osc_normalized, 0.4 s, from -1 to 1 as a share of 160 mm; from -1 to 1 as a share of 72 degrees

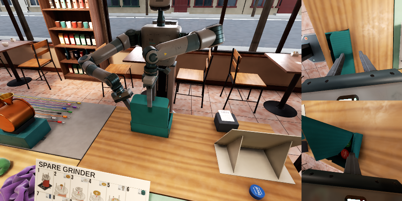R 587 -47 91, -1 48 -87, 3 -87 -48, 0. L 669 98 260, 1 0 -100, 100 2 1, 56. Base. Camera 1369 303 756, -80 -24 -56, -28 96 -1

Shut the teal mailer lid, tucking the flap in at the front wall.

[0.000, 0.000, 0.000, 0.000, 0.000, 0.000, 1.00, -0.247, -0.003, -0.218, 0.000, 0.000, 0.000, 0.13, 0.000, 0.000, 0.000]
